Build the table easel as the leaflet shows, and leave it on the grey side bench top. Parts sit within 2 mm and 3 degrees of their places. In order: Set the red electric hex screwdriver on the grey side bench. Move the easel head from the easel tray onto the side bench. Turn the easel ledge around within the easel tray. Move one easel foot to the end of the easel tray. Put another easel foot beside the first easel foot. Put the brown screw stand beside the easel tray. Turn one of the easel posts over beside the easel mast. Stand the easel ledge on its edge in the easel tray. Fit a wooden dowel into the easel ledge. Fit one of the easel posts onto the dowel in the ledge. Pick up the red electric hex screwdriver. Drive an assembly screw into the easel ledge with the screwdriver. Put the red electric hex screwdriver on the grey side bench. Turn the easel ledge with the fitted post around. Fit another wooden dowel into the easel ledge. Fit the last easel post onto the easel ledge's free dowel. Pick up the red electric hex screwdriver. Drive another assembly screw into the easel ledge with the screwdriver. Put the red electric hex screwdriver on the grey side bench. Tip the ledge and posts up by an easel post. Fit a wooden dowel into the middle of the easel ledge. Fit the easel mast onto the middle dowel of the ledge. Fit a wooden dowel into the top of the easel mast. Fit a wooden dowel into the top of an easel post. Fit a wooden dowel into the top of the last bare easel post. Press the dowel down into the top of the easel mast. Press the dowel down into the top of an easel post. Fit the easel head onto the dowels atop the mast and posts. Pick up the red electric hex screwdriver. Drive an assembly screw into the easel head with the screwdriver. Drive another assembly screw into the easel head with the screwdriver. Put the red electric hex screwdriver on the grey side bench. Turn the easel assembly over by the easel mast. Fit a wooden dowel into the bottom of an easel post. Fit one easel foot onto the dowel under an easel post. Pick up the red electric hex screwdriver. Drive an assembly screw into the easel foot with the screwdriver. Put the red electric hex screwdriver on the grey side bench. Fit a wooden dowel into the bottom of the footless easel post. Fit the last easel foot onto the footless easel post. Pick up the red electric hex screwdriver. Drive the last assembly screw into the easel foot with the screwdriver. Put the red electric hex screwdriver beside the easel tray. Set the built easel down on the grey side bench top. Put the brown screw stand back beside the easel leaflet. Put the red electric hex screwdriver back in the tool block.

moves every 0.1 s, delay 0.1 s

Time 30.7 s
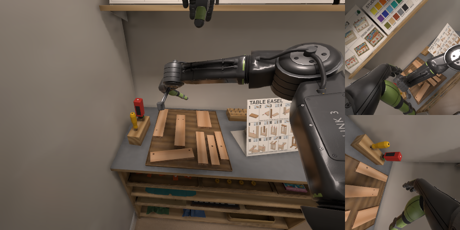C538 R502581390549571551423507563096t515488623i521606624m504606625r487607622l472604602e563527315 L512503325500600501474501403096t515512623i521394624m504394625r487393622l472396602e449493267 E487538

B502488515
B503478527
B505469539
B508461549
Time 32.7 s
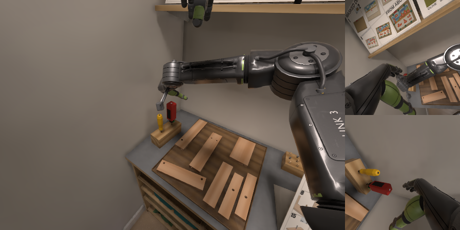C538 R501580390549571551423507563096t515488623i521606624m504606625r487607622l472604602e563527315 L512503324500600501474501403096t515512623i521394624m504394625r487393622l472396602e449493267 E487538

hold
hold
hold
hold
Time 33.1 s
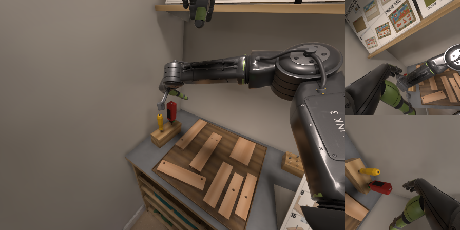C538 R502581390549571551423507563096t515488623i521606624m504606625r487607622l472604602e562527315 L512504324499600501474500404096t515512623i521394624m504394625r487393622l472396602e448493267 E487538

hold
R495506501t500505501i500495501m500494500r500494500l500496502
R490514504t500512501i500488501m500488500r500488500l500491505
R485521507t500512501i500486501m500488500r500488500
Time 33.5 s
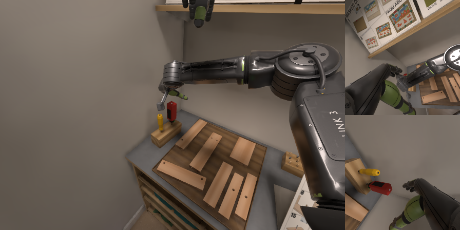C538 R500583391549571551423507563096t515491624i521602625m504602625r488603622l472602604e560529316 L512503324500600501474501403096t515512623i521394624m504394625r487393622l472396602e449493267 E487538

R482523508t500512500i500489500m500488500r500488500l501494503
R481523507501499500500t500508501i500497500m500498500r500494500l501495502
R483520506t501529498i500486500m500492500r500496500l500494502
R488515504t500509500i500496500m500497500
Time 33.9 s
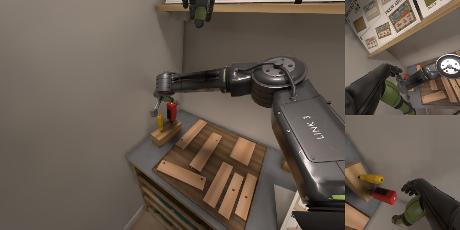C538 R493593394549571551423507563068t515507625i521589626m504591625r488589622l473593608e552536319 L512504324500600501474500403096t515512623i521394624m504394625r487393622l472396602e449493267 E487538

R491511503500499500500t502529494i500483499m500488499
R494507502t499486500i500506500m500501500
R496504500m500503500e493502500
hold
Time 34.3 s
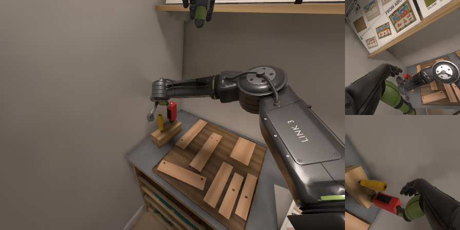C538 R490598396548571552422507562048t515520624i521581626m504585625r488588622l472589609e548538320 L512503324500600501474501403096t515512623i521394624m504394625r487393622l472396602e449493267 E487538

hold
R500498499
hold
hold
hold
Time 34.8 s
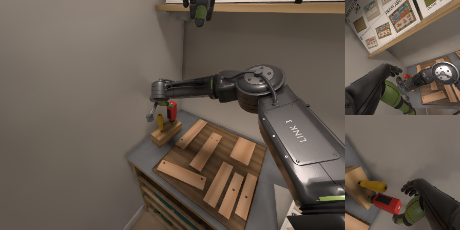C538 R489598396548571552422507562065t514507624i521587626m504587625r488588622l472589609e548538320 L512503324500600501474501404096t515512623i521394624m504394625r487393622l472396602e449493267 E487538

hold
R503505502501499499500
R507512506501498499500
R509518508
R509521509501499500500
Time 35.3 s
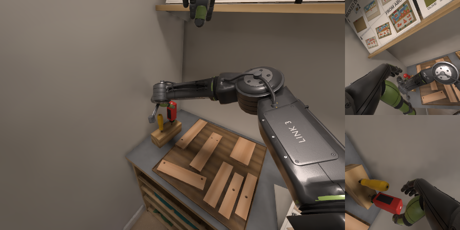C538 R492602399548570553421507561065t514507624i521587626m504587625r488588622l472589609e550541320 L512503324500600501474501403096t515512623i521394624m504394625r487393622l472396602e449493267 E487538

R509522508
R508520507
R506516505
R504511503
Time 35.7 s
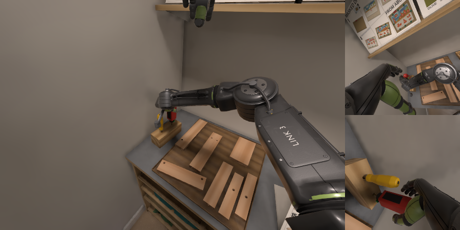C538 R495611403547570554421507561065t514507624i521587626m504587625r488588622l472589609e550548321 L512503324500600501474501403096t515512623i521394624m504394625r487393622l472396602e449493267 E487538

R502507501 L499499498
R501503500
hold
R500499499
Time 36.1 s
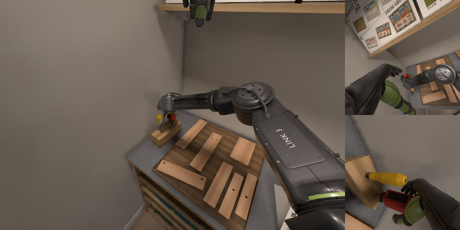C538 R496615404547570554421507561065t514507624i521587626m504587625r488588622l472589609e550549321 L512503324500600501474501403096t515512623i521394624m504394625r487393622l472396602e449493267 E487538

Rt501506500i500497499m500495500r500495500l500495500
Rl500494500
Rt500505500i500496500m500495500r500495500l500495500
Rt500504500i500494500m500495500r500495500l500495500
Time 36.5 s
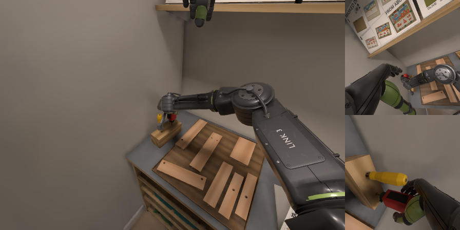C538 R496615404547570554421507561056t515512624i521584625m504583625r488583622l472583609e550549321 L512503324500600501474501403096t515512623i521394624m504394625r487393622l472396602e449493267 E487538

Rt500504500m500495500r500495500l500494500
Rt500504500i500495500m500495500r500495500l500495500
Rt500504500i500495500m500495500r500495500l500495500
Rt500504500i500495500m500495500r500495500l500494500
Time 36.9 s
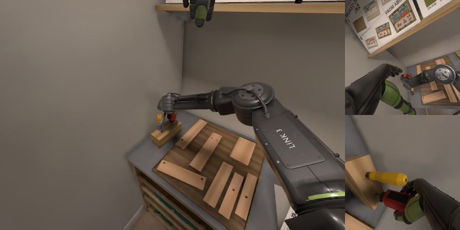C538 R496615404547570554421507561045t515517624i521577625m504576625r488577622l472576609e550549321 L512503324500600501474501403096t515512623i521394624m504394625r487393622l472396602e449493267 E487538

Rt500504500i500501500m500495500r500495500l501494500
Rt500504500i500502500m500495500r500495500l501494500
Rt500501500i500499500m500499500r500496500l500499500
Rt501516497i500490499m500496499
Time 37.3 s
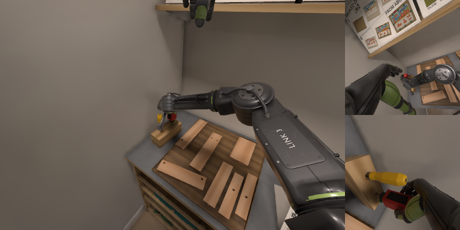C538 R496615404547570554421507561041t515519625i521577625m504573626r488571622l473570609e550549321 L512503324500600501474501403096t515512623i521394624m504394625r487393622l472396602e449493267 E487538

Rt503531491i500482497m500492497
Rt504540484i499479494m500488496r500494498
Ri499479494r500493498
Rt503539484i499476493m501486495l500498500
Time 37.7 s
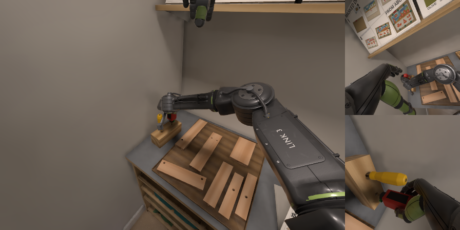C538 R496615404547570554421507561036t516523624i520574625m504573625r487571622l472571609e550549321 L512503324500600501474501403096t515512623i521394624m504394625r487393622l472396602e449493267 E487538

hold
Rt503539484
hold
R499497499
R499490499e498492499
R499481499
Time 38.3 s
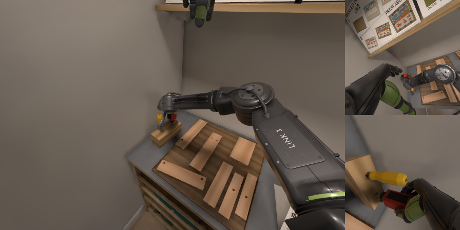C538 R497614404548570553421507561036t516523624i520574625m504572625r487570622l472569609e550548321 L512504324500600501474500404096t515512623i521394624m504394625r487393622l472396602e449493267 E487538

R498471498
R499467497
R499466498
R499470498
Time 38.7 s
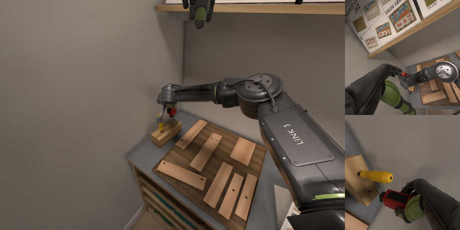C538 R496602403547570554421507561036t516523624i520574625m504572625r487570622l472569609e552542320 L512504324500600501474501403096t515512623i521394624m504394625r487393622l472396602e448493267 E487538

R499476498
R499482499t501539484
R499489499
R500492499
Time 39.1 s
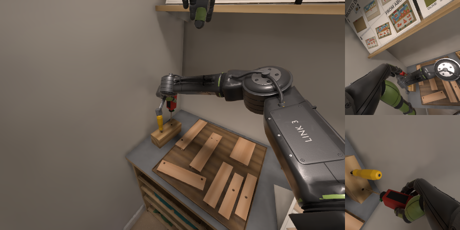C538 R496595403547570554421507561036t517523624i520574625m504572625r487570621l472569609e553539320 L512504324500600501474501403096t515512623i521394624m504394625r487393622l472396602e448493267 E487538

R499495498
hold
hold
Rt500539484r501494499
B500500499
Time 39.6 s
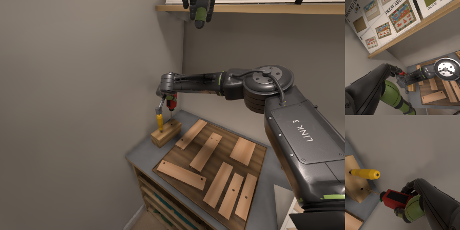C538 R496594403547570554421507561036t517523624i520574625m504572625r487570621l472569609e553538319 L512504324500600501474500403096t515512623i521394624m504394625r487393622l472396602e448493267 E487538

B499499490
B496496475
B493494458
B491492445
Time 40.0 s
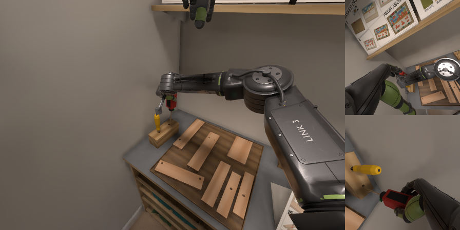C538 R497594403548570554421507561036t517523624i520574625m504572625r488570622l472569609e556538317 L512504324500600500474500403096t515512623i521394624m504394625r487393622l472396602e451493267 E487538

Rt499539484 B490491437
B490490436
B491491440
B492493449
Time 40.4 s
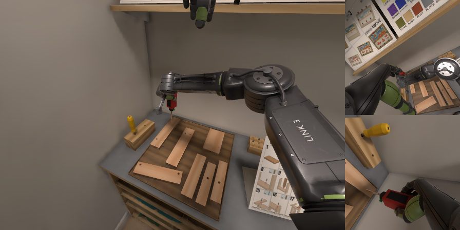C538 R496594403547570554421507561036t516522624i520574625m504572625r488570622l472569609e555538318 L513504324499600501474501404096t515512623i521394624m504394625r487393622l472396602e449493267 E487538

R496498498 B494495463
B497497480
hold
hold
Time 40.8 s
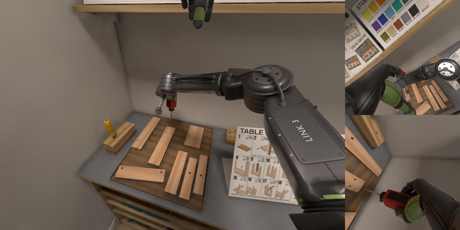C538 R496594403547570554421507561036t516522624i520574625m504572625r488570622l472569609e551538320 L512504324499600501474501403096t515512623i521394624m504394625r487393622l472396602e447493267 E487538

hold
hold
hold
hold
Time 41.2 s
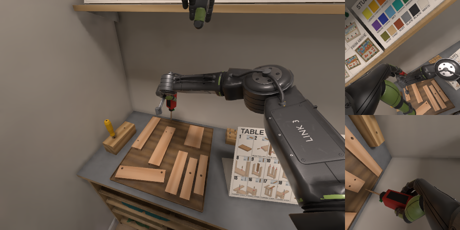C538 R496594403547570554421507561036t516522624i520574625m504572625r488570622l472569609e553538319 L512504324500600501474500403096t515512623i521394624m504394625r487393622l472396602e449493267 E487538

hold
hold
hold
hold
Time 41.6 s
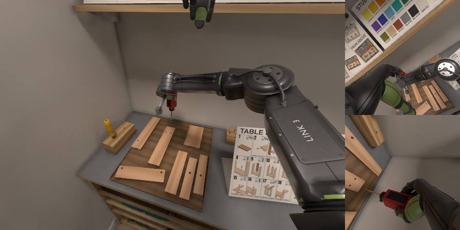C538 R496594403547570554421507561036t516522624i520574625m504572625r488570622l472569609e553538319 L512504324500600501474501403096t515512623i521394624m504394625r487393622l472396602e448493267 E487538

R502501489497497499500
R505504479494495498500
R508507470491492497500
R509510464488490497500
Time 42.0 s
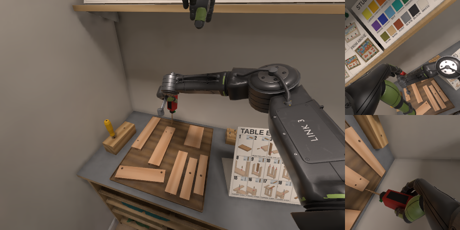C538 R498596398546572552418512556036t516523624i520574625m504572625r488570622l472569609e559537319 L512504324500600501474500403096t515512623i521394624m504394625r487393622l472396602e449493267 E487538

R510511462486490496500
R510512463486489496500e519497496
R510512464486489496500t499539484i500477494m500486496r501493498e518499496
R511512464486489496500e517503497
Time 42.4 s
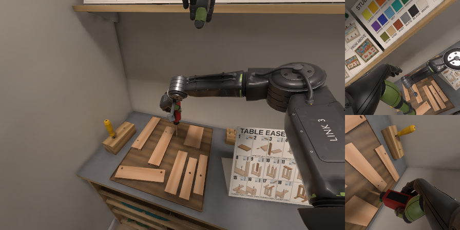C538 R502602382542579544411526537036t516523624i520574625m504572625r488570622l472569609e568536317 L512504324500600501474501403096t515512623i521394624m504394625r487393622l472396602e448493267 E487538

R512513465485489496500e516504497
R512513467485489496500l501497500e514505497
R512512468486489496500e512507498
R512512469486489496500e512508498
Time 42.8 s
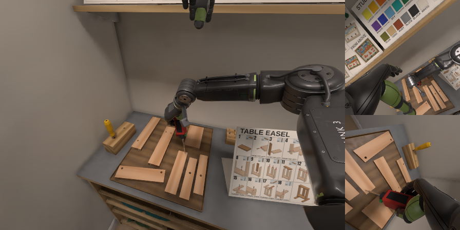C538 R508608367540585534408537515036t515522624i521574625m504572625r488570622l472569609e575537315 L512504324500600501474500403096t515512623i521394624m504394625r487393622l472396602e448493267 E487538

R512512470486489496500e509508499
R512513470486489496500
R513513472485489495500
R513512473485489495500
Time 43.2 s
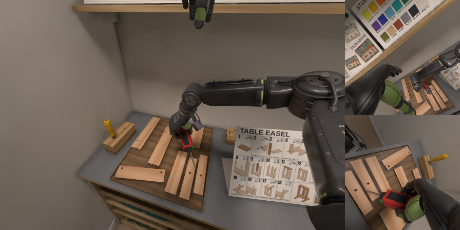C538 R513615354540589522410543491036t515522624i521574625m504572625r488570622l472568609e579542315 L512504324500600501474501403096t515512623i521394624m504394625r487393622l472396602e448493267 E487538

R513512473486489496500r500493498l500499500
R514513473486489496500
R513512473486489496500e501509501
R513512473486489496500e498508502
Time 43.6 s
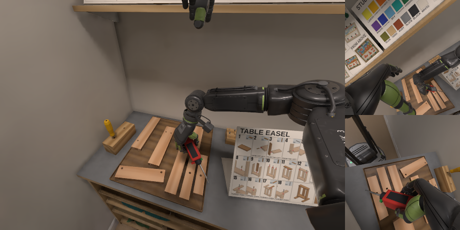C538 R520621342543590510417544466036t515522624i521574625m504572625r487570622l472569609e581546315 L512504324500600501474501403096t515512623i521394624m504394625r487393622l472396602e448493267 E487538

R513513473486489496500
R513513473486489495500
R513512474486489495500
R513512474486489496500
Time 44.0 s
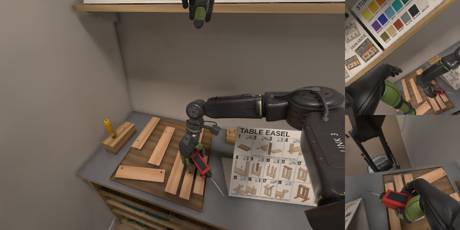C538 R526627331548588499427539444036t515522624i521574625m504572625r487570622l472569609e581551315 L512504324500600501474501403096t515512623i521394624m504394625r487393622l472396602e448493267 E487538

R513512473486489496500
R513513473486489496500e494512503
R512513473486489496500e492511504
R513513473486488495500e492513503
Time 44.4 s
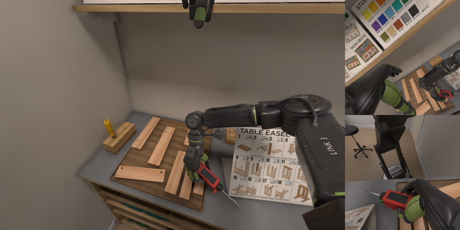C538 R532634319553584490440529425036t514522624i521574625m503572625r487570622l472569609e579556316 L512504324500600501474501404096t515512623i521394624m504394625r487393622l472396602e448494267 E487538

R513513473486489495500e491516503
R513512473486489496500e493516502
R513513473487489496500e491517502
R512512474487490496500e492518501
